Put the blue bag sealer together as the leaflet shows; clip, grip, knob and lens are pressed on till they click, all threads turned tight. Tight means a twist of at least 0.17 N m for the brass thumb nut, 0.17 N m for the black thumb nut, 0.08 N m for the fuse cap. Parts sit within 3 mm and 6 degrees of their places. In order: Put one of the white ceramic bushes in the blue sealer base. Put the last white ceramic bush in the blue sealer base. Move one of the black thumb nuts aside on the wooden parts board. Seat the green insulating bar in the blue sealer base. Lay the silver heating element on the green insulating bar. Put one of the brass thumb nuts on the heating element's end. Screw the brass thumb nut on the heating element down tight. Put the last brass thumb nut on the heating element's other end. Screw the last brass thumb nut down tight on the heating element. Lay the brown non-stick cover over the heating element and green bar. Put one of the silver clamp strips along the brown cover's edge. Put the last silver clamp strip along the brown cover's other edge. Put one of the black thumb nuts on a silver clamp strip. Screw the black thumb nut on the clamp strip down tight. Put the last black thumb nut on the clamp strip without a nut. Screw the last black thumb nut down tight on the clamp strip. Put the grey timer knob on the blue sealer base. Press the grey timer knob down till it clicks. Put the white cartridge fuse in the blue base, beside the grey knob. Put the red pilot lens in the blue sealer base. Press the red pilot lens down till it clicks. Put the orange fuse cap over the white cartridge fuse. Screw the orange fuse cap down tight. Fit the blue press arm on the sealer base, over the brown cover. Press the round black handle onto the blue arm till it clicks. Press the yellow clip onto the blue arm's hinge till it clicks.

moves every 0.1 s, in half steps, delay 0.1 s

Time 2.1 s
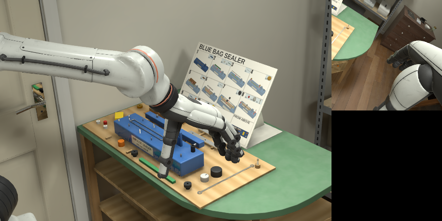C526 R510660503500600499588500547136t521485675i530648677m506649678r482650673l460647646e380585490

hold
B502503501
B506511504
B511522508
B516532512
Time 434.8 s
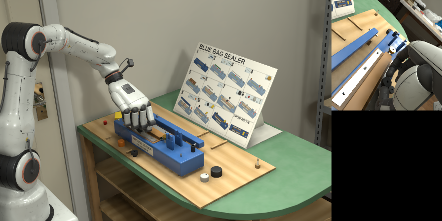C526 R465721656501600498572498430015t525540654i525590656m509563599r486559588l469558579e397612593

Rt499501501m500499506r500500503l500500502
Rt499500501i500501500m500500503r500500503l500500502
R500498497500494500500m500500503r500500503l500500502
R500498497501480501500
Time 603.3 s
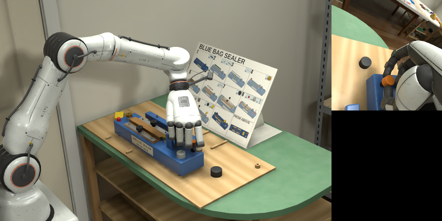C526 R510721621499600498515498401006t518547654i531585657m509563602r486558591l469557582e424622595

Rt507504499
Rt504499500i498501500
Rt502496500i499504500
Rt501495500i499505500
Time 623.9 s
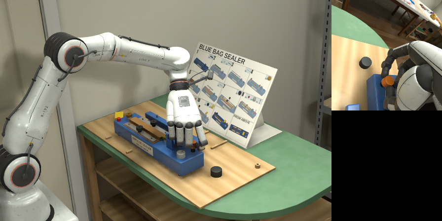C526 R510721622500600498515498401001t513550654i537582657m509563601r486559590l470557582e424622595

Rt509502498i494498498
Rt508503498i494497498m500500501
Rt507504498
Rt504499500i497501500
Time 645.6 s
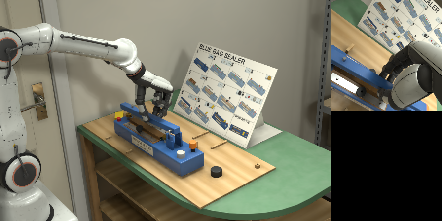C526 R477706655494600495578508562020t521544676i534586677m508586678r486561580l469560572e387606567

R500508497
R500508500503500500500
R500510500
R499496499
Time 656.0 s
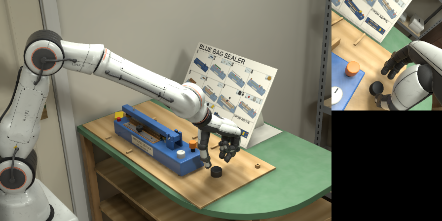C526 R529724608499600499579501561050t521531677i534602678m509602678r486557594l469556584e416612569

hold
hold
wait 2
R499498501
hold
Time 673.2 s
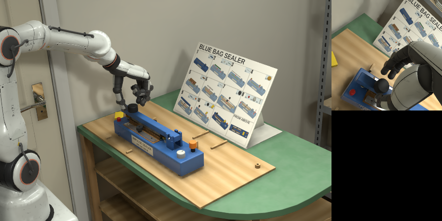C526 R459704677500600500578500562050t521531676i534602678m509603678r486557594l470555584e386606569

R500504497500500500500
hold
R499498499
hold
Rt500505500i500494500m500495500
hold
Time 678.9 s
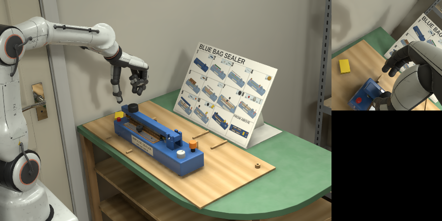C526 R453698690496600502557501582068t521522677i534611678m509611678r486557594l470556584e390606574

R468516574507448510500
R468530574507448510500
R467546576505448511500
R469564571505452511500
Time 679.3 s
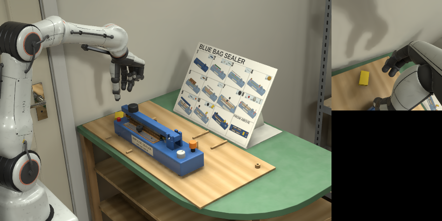C526 R446705706489599500521502598068t521522677i534611678m509611678r486557594l470556584e399611589

R471580566505456511500
R479580545505468509500
R487568527504480507500
R493544510
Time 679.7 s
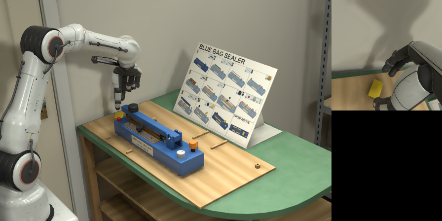C526 R442720717484599498497502600068t521522677i534611678m509611678r486557594l470556584e407618602

R497524500
R499510496
hold
hold
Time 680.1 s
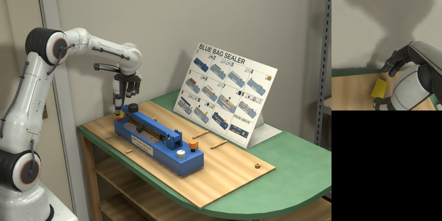C526 R441725718483598498495501600068t521522677i534611678m509611678r486557594l470556584e409620605

hold
R500512497
R500526497
R500530497
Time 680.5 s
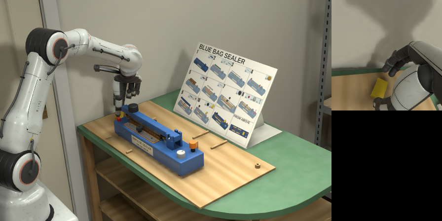C526 R441727718483599498495501600068t521522677i534611678m509611678r486557594l470556584e409621605

R500524497
R500518497501500499500
R500514497
R499508499
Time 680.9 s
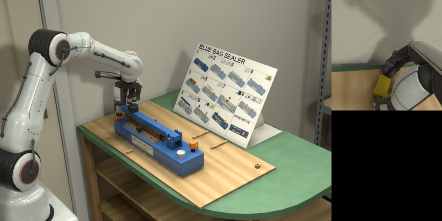C526 R441733718483599499495501600068t521522677i534611678m509611678r486557594l470556584e410622607

R499504499
hold
R499502496
Rm500502501
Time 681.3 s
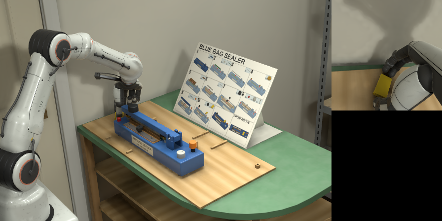C526 R441733718483599499496500600068t521522677i534611678m509610677r486557594l470556584e411622608

hold
Rt500505500i500497500m500499501
Rt500506500i500495500m500496501
hold
Rt500504500i500495500m500495500
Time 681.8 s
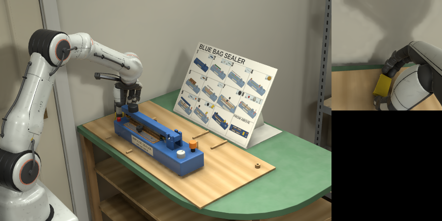C526 R441733718484599500495500600060t522526677i534607678m509609678r486557594l470556584e411622608

Rt500504500i500495500m500495500
Rt500504500i500495500m500494500
Rt500499500i499500500
Ri500501500m500494500
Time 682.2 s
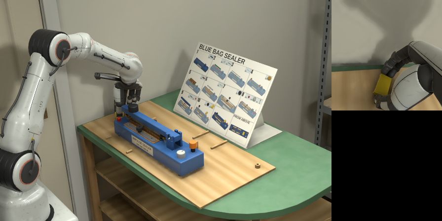C526 R441733718484599500495499600055t521529677i534603678m509607678r486557594l470556584e411622608

Rm500494500
hold
Rm499493499
hold
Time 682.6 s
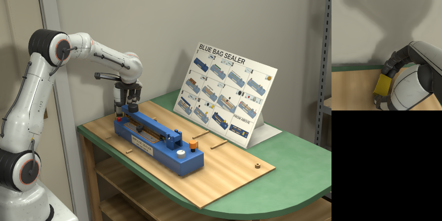C526 R441733718484599500495499600056t521527677i534604678m510605679r486557594l470556584e411622608

Rm500493499
hold
R500504494t500502500i500499500m500499500
Rt500508499i499497500m499497499r500500498l500500499
Rt501514498i499494499m499495498r500500496l500500496
Rt501516497i499493499m499493498r500500496l501500496
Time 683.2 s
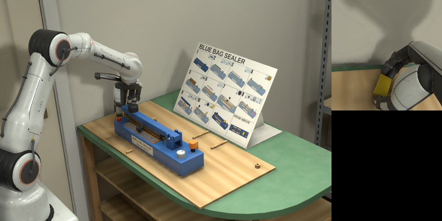C526 R441733718484599500495500600054t522528677i534603678m509602678r486557593l470556584e411622608

Rm500492498r500500496l501501496
Ri500492498m500491498r500500496l501501497
Rr500500496l501501497
Rm499491498r500501496l500501497
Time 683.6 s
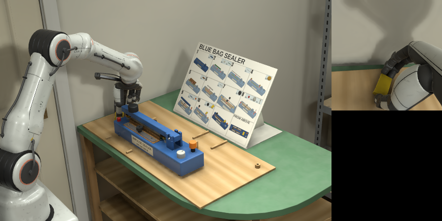C526 R441733718483599499495500600051t522530676i534603678m509602677r486557588l470557579e411622608

Ri499493499r499501496l500501497
R499500496
R499492496500500500500r499501497l500501497
R500480497
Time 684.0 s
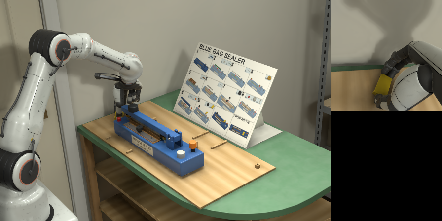C526 R441733718483599499495500600051t522530676i534602678m509602678r486557583l470558575e410622607

R501460499
R501446499r500502498l500501499
R503432492500502500500
R508424482500504500500
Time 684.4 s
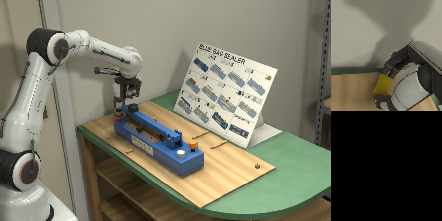C526 R441726718484599500495500600051t522530676i534602678m509602678r486558581l469559573e409621605

R519418465500510500500r500502499
R532420447500516500500
R544426425499522501500
R552434412499526501500
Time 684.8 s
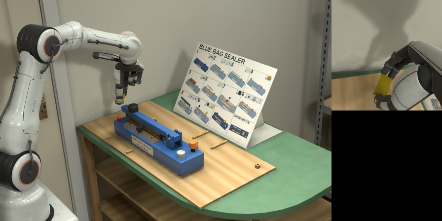C526 R447708710484599502505499600051t522530676i534602678m509602678r486561579l469560572e404613592

R556450405499528501500
R558468404497526500500
R556484405497526500500
R558492404497528500500
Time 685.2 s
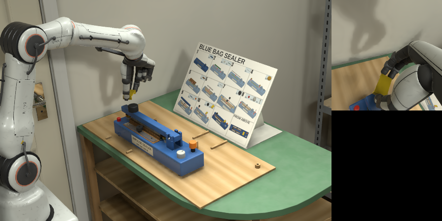C526 R459698690484599506526499597051t522530676i534602678m509602678r486561579l469560572e398608578

R559500402497530500500
R558500404497530500500t500515497
R558500404497528500500
R558500404497528500500
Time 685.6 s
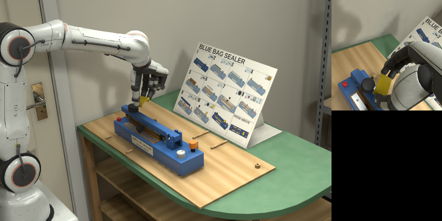C526 R470698672485598509544499590051t522530676i534602678m509602678r486561579l469560572e393606572

R558502404497528500500
R558502404496528498500
R558502404496530498500
R556500408497528500500
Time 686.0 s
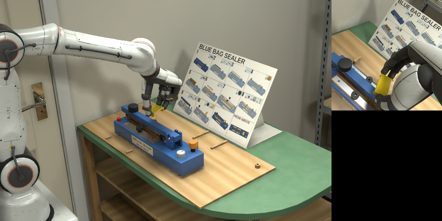C526 R483698652486598512562499578051t521530676i534602678m509602678r486561579l469560572e389606567

R552500415497524500500
R546504426497522500500
R531516448497516500500
R519526468496510498500
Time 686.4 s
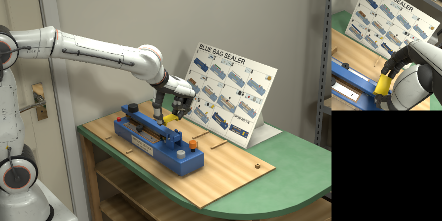C526 R494698634488598514576500565051t521530676i534602678m509602678r486561579l469560572e387606565

R509530483
R502524496499502499500
R499514499
hold
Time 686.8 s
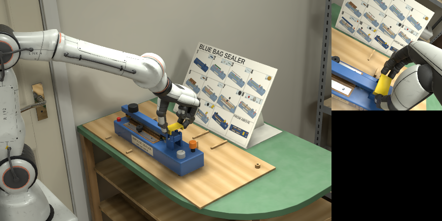C526 R497703630489598514579500561051t521530676i534602678m509602678r486561579l469560572e389606565

hold
hold
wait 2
R499498501
hold
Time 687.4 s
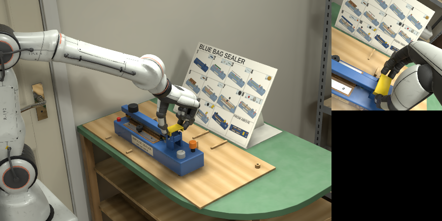C526 R497704630489599513579500561051t521530676i534602678m509602678r486561579l469560572e389606565

hold
R499500499
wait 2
R499500499501498499500
R497502497500498497500
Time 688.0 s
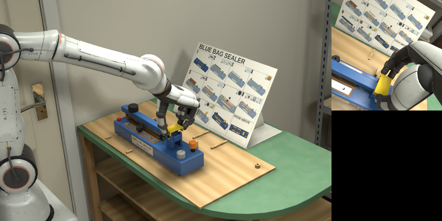C526 R496704630490599513579500561051t521530676i534602678m509602678r486561579l469560572e389606565

hold
hold
hold
R500500500
R499504499501500499500
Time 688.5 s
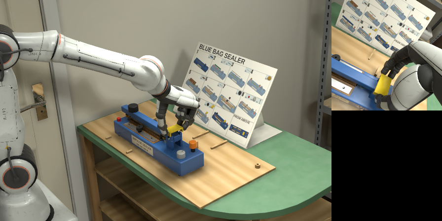C526 R496705630491599513579499562051t521530676i534602678m509602678r486561579l469560572e389606565

R499506499
R499504499
R500504500
hold
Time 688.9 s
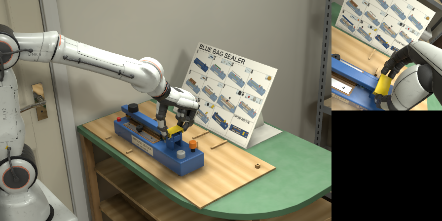C526 R496706630491599514579499562051t521530676i534602678m509602678r486561579l469560572e389606565

hold
hold
R499500499
R499502499
R499504499
